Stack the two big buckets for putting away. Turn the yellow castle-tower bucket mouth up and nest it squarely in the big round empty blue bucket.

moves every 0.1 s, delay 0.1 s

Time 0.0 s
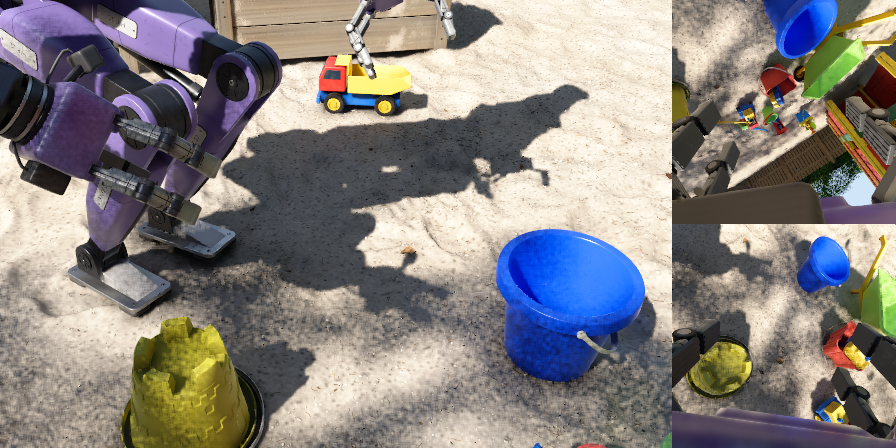C533 R454588404564568536568472432128e344547427 L530581500537569438592462512128e538475585

hold
R500502500497498499500 L501499501499500502500
R499505501492494497500 L501498502497499505500
R498509502486488496500 L502497503494499509500
R497513501481484494500 L503496504492498514500
R496515501477480493500 L504496504491498516500
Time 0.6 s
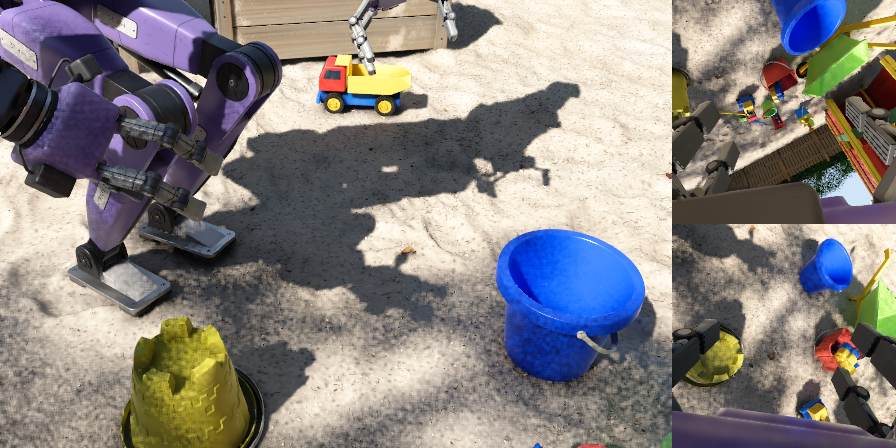C533 R453591404563570534574459447128e343546428 L530580501530569434595473515128e533475592

R495517502475478493500 L504497503492498516500
R496518502474476493500 L503497502493498516500
R496518502473475494500 L503497501493497517500
R496518502473474495500 L502498500494497517500
R496517502474474495500 L502499498495497517500
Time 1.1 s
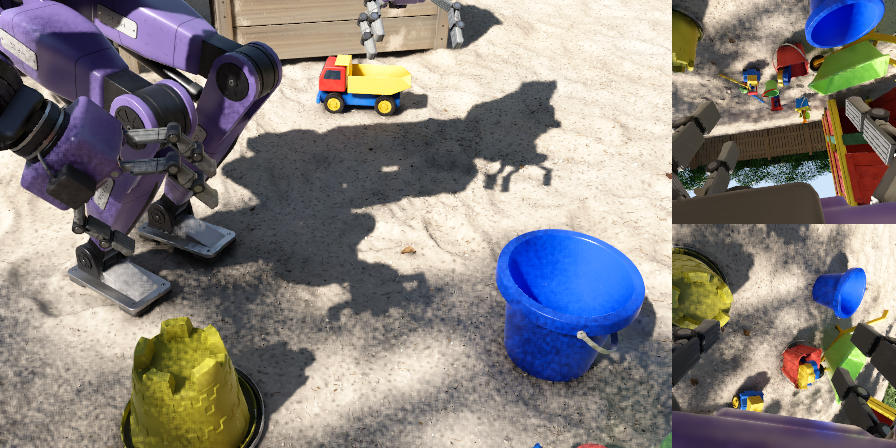C533 R451601405559577525577437510128e341544430 L532578502512565425597507522128e519478607

R496517502474474495500 L503500497495497517500
R497517502474473496500 L503500497495496517500
R497516502475472497500 L502500497496496517500
R497516501476472498500e499494491 L501501496497497518500
R497516501476472499500 L502502495498497518500
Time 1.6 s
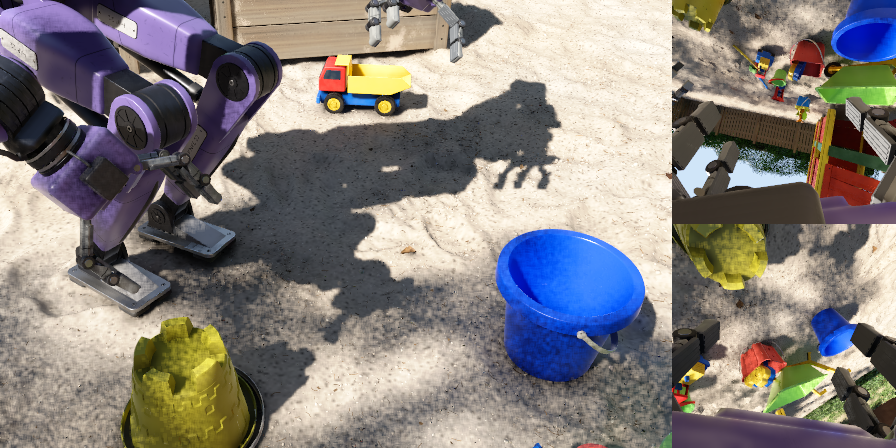C533 R449610406555582516549453573128e339540426 L533578500496560420588541526128e515487612

R497516502476472499500 L502502494499497517500
R496516502477472500500 L502502493499497517500
R497516501477471501500 L501502493499496518500
R498516501478470501500 L501503492500496518500
R497515501479470501500 L501504491501497517500
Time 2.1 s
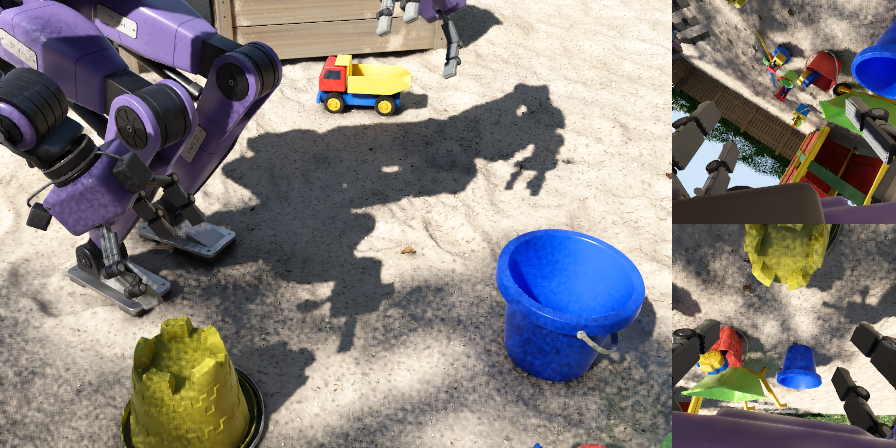C533 R448619407549587506498494600128e340537419 L534579497481554418566569530128e520492608

R497515501479470502500 L501504491501497517500
R498515502479470504500 L501504491501497518500
R498514502479470504500 L501504490502497518500
R498514501480470505500e510502486 L501504489503497517500
R498514501481470506500 L500504489503497517500
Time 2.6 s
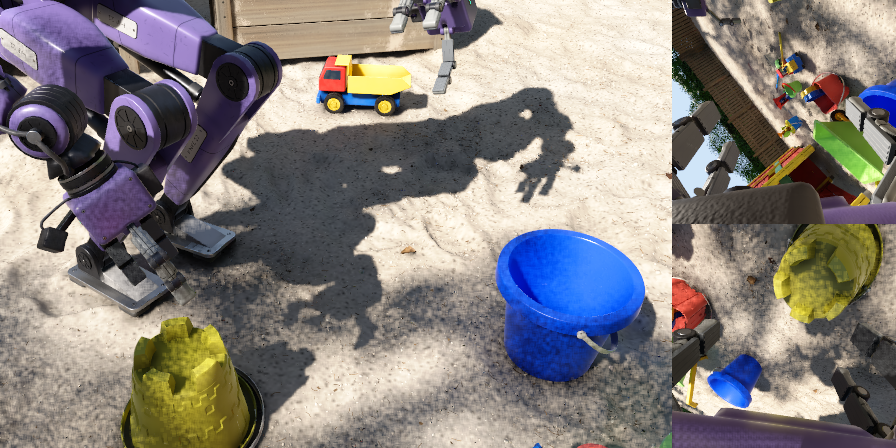C533 R446628408543590496442530576128e344535409 L535582491469547418537586535128e525500603

R498514501482469506500 L500505489503497517500
R498514501482469507500 L501506488504497517500
R498514500482469508500 L500506487505497518500
R498513500483469508500 L500506487505498517500
R499513501484469509500 L500506487505498517500
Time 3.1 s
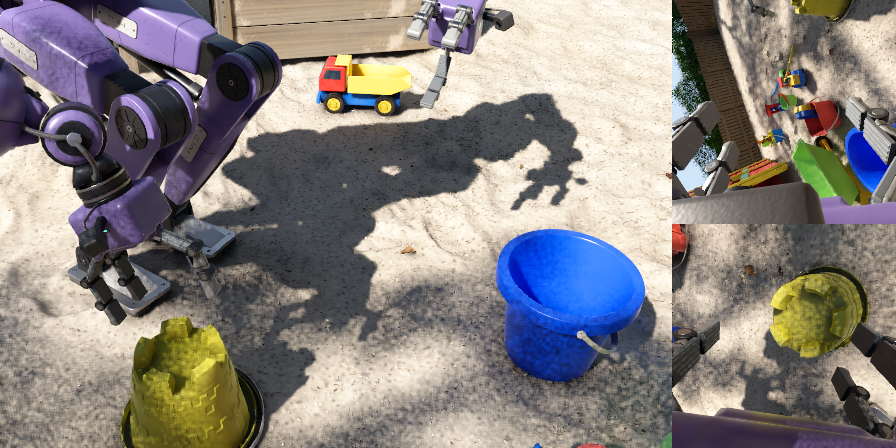C533 R445635408536592487410538523128e352536400 L535584485460541418508590542128e529509597

R499513501484468510500 L500506486505497517500
R499513500484468511500 L500506486506498517500
R499512501486470510500e519507489 L500507486506498516500
R499511501488473510500 L500507485506498516500
R499509501490478509500 L499506487506498514500
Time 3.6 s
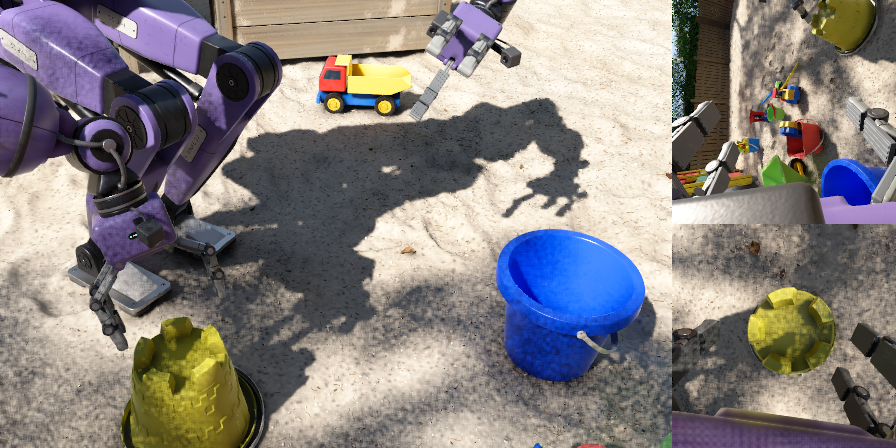C533 R445643409529593478414515452128e363538391 L535588477449534421474581552128e534519589

R500506500492484507500 L500505490505499511500
R499504500496491504500 L500503494503499506500
R500502500499496501500 L500501497501500502500
R500500500
hold
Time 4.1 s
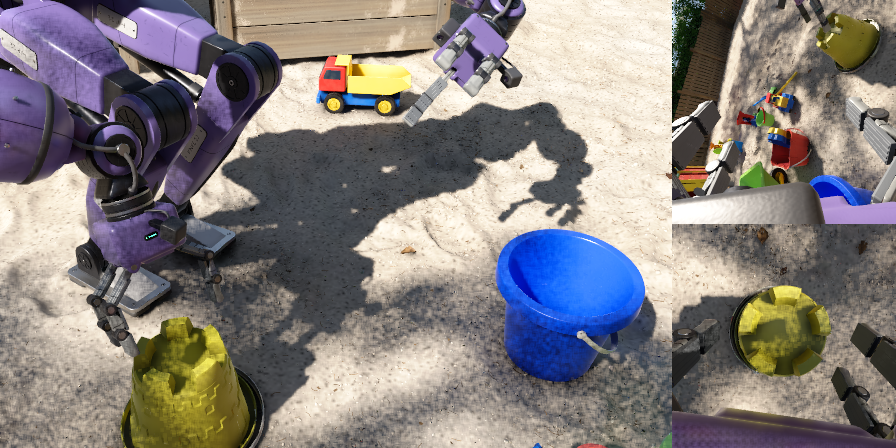C533 R445645409526593474426502433128e369541388 L535590473446531422462573556128e536524583

hold
R500504499501501501500
R501510497
R501516497501500501500
R500518500
R499518501
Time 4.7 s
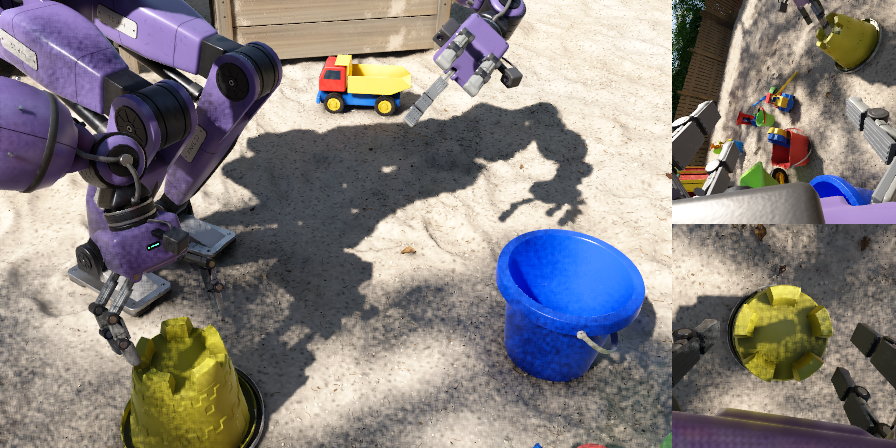C533 R445649408525594475426502433128e370542389 L535590473446531422462574556128e536524583

R499516501
R500513501
R500509501
R500505501
hold
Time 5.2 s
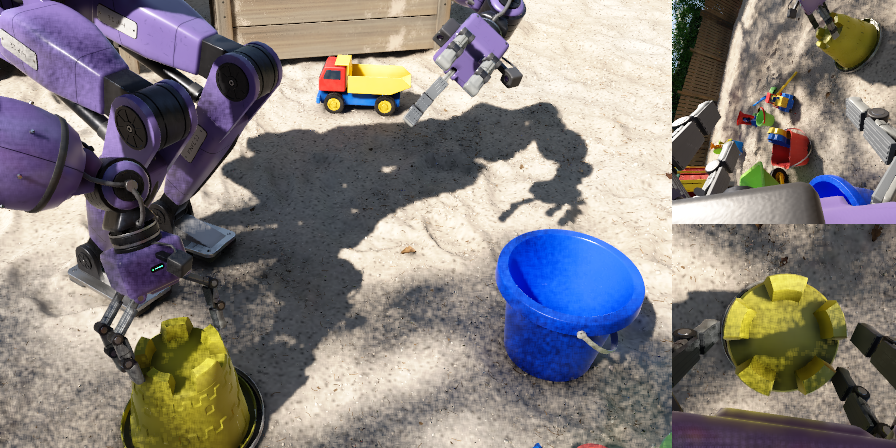C533 R445657408525594475426502433128e371547392 L535590473446532422462574556128e536524583

R500501500
R500500500500500500486
hold
R499500500
hold
hold
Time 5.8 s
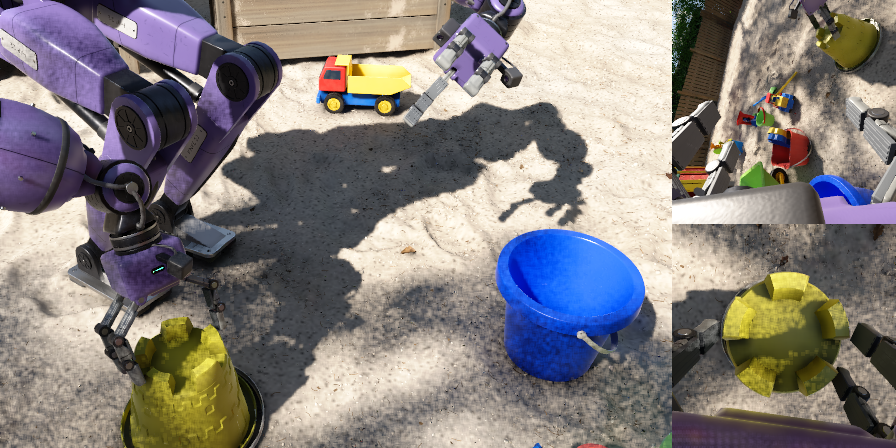C533 R444658408525594476426502433128e371547392 L535590473446531422462574556128e536524583

hold
hold
hold
hold
hold
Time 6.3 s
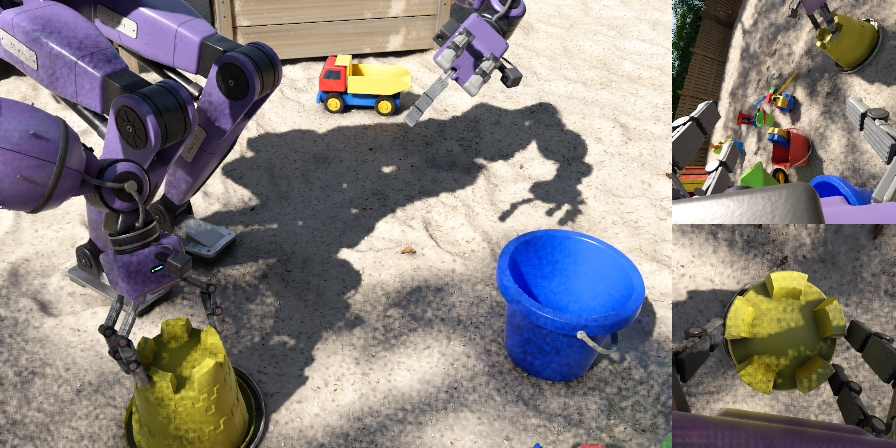C533 R444657408525594475426502433118e371547392 L535590473446531422462574556128e536524583

R501490500 L502499498501499501460
R502477499501500500500 L504498496502499502460
R505464498502500497500 L505498494504499506460
R506456497504501494500 L506498492508498510500
R506459497506501491500 L506497491510497512460
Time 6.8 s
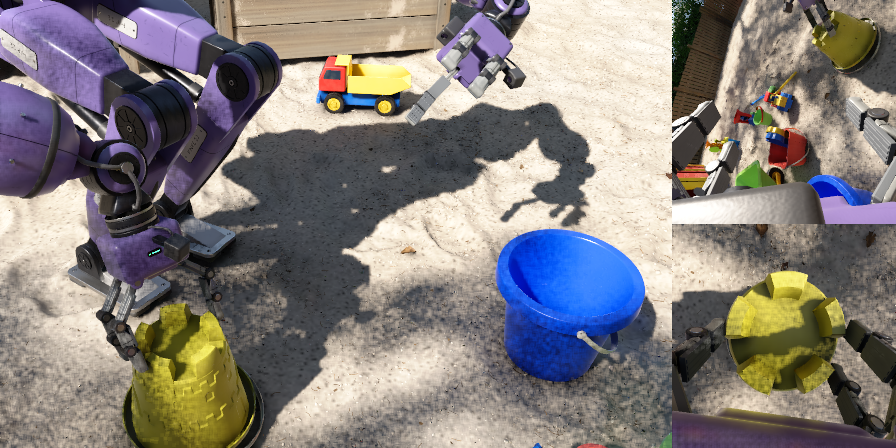C533 R445648408526594477425505433117e370541388 L536590471445532422458570558127e537524581

R507465496507501489500 L504498492511497513460
R508469496508502487500 L503499493511497514460
R510470496508502486500 L503499493511497514480
R512472496508502486500 L502499493511497514500
R513475496508502486500 L501498493511497514500
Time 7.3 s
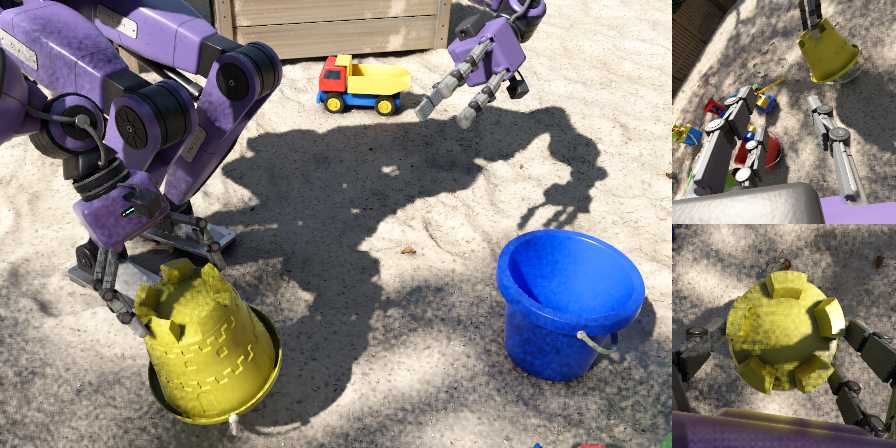C533 R449628406545588489427529438117e363522381 L539589467441532426439543567056e541523575

R514477497508502486500 L502499493512497514500
R515478498508502487500 L501499493512497514500
R517480498507502487500 L500499492511497514500
R518482498507502486500 L500499492511497514500
R519484498507502486500 L499499493511497513500
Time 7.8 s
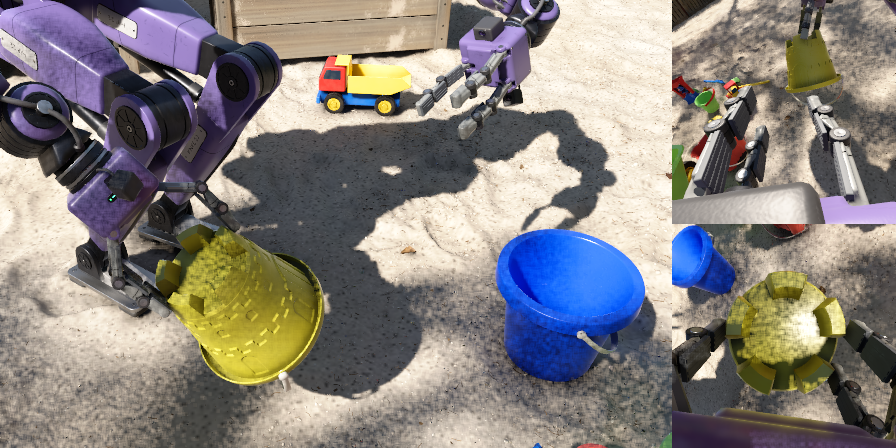C533 R458615405566575500436556448117e355515384 L539588463437531429428510569056e545523569

R519486499507502486500 L498500493511497513500
R520487500507502486500 L498500492511497514500
R520489501507502485500 L498500492511497514500
R520491501508502485500 L497501493511497514500
R520493502508502486500 L496501493511497514500
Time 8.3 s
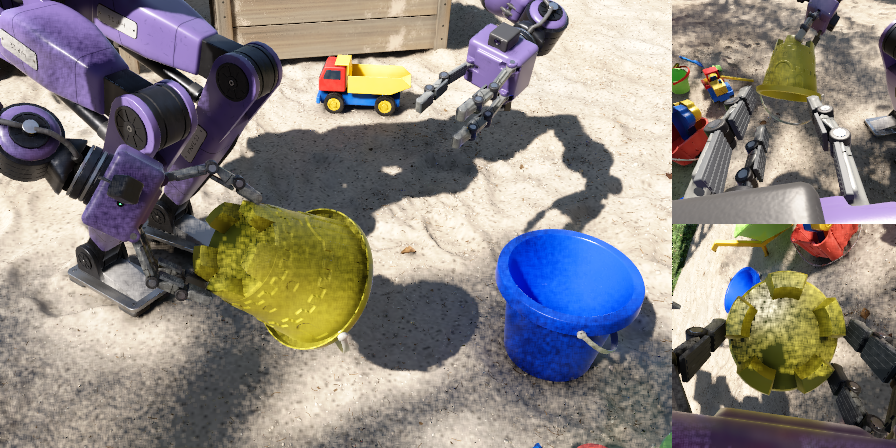C533 R467608404582557506451576458117e348526397 L539588459433529432426479564056e547524563

R521494502507502486500 L496501492511497514500
R521496503507503486500 L496501493511497514500
R520498504507503486500 L495501492511497514500
R520500504506502486500 L494501492512496514500
R520502504507502486500 L493501492511497513500e503499490
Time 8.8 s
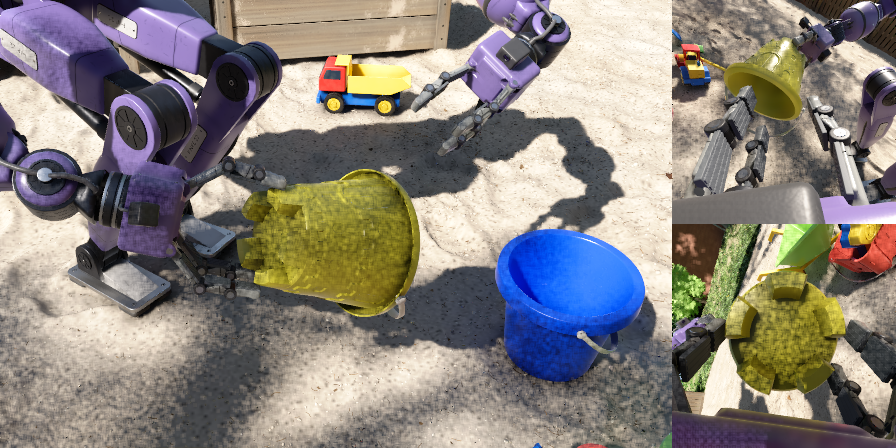C533 R480605406596528509475593473117e349545412 L536588455429524434434443550056e548525557

R520503506507502486500 L492502491510497513500
R520503508505502489500 L491502490508498510500
R518503508503501493500 L491502491506499507500
R511502505 L494501494
L498501498
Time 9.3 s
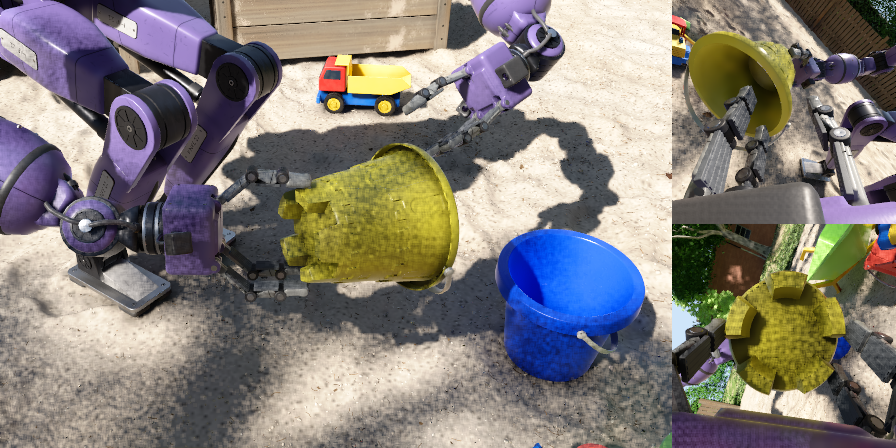C533 R491607409600505507496599483117e360561425 L532589450428520434447423535056e549526552

hold
hold
R500499500501500499500
hold
hold
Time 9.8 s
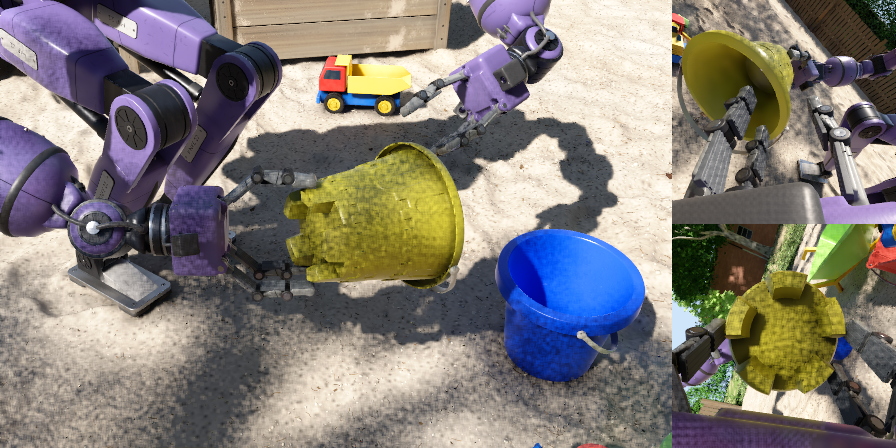C533 R492607410600505508497599484117e360561425 L531589449427520434447423535056e549527552

L496502495
L491505489501499501500
L487507485
L485507485
L486505487
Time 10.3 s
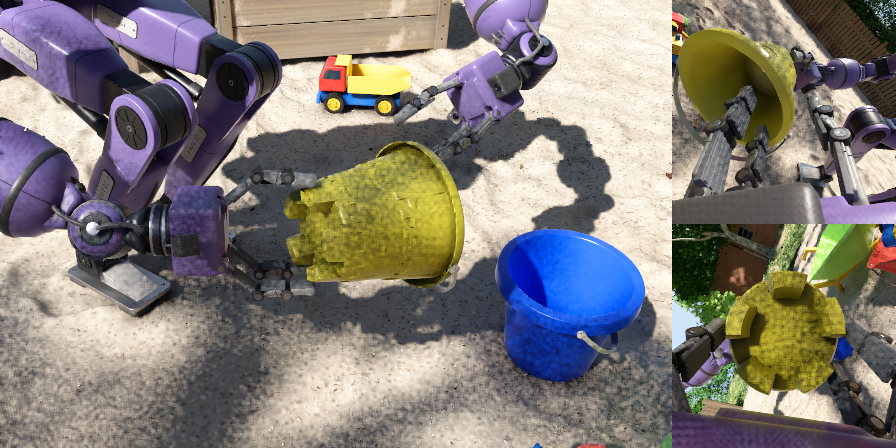C533 R492607410600504508497599484117e360561426 L528591445428520434448422534056e548529549

L489503490
L494502494
hold
hold
R500500500500500500510 L500500500500500500468
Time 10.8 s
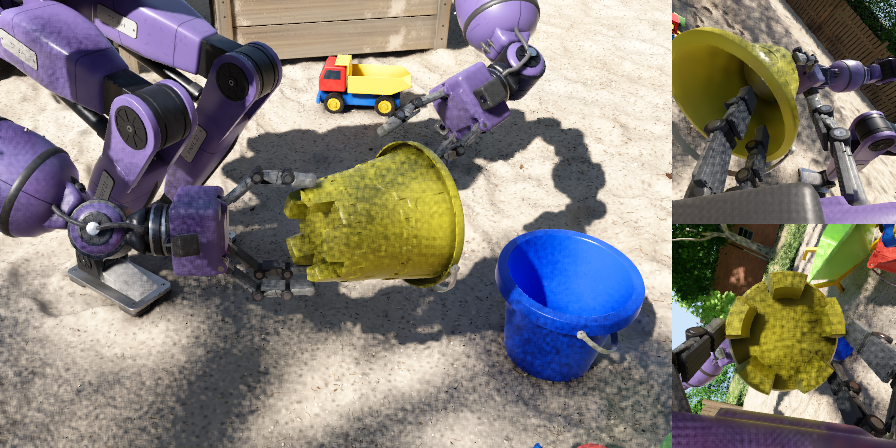C533 R492607410600504508497599484117e360561426 L523593440428520434447422534056e548531546

hold
hold
hold
hold
R500500500500500500490
hold
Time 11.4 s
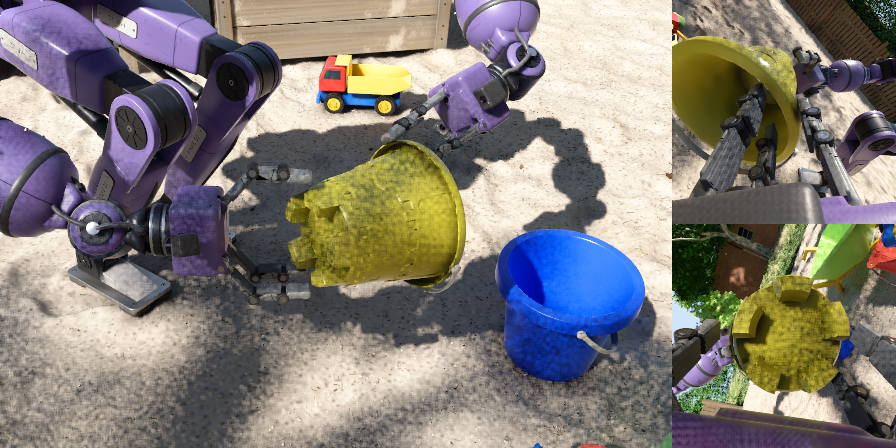C533 R492607410600504508497599484127e360561425 L523593440428520434448422534033e548531546

hold
L500500500500500500495
hold
hold
hold
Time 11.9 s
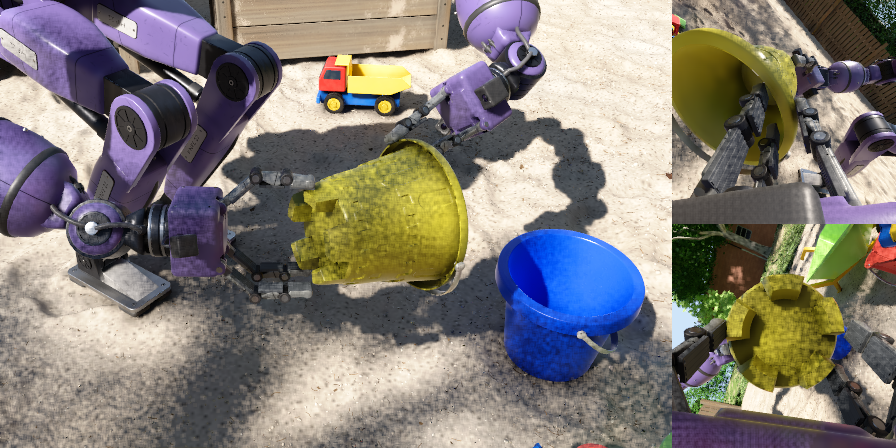C533 R491607410600506507496599484119e360561425 L523593440428519433448422534027e548531547

L498501500
hold
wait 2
R501498501500500499509
hold
hold
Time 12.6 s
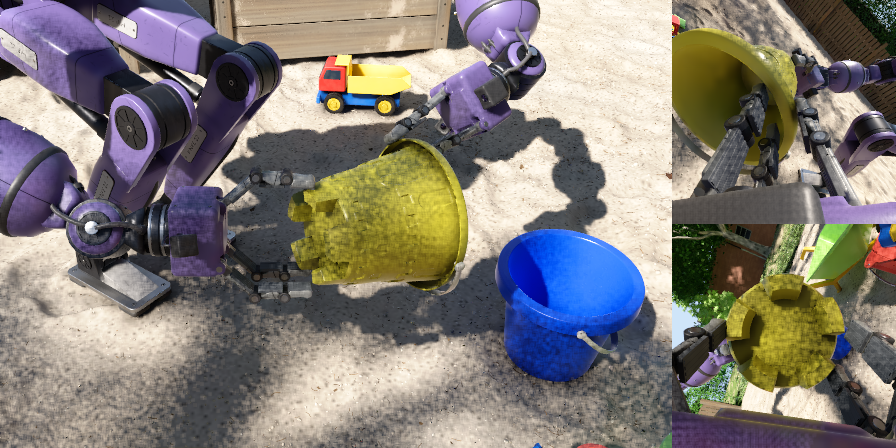C533 R491607410600506507496599484119e360561425 L523593440428519433448422534027e548531547

hold
hold
hold
R497499498 L506500503
R491499495 L515500507501501498500
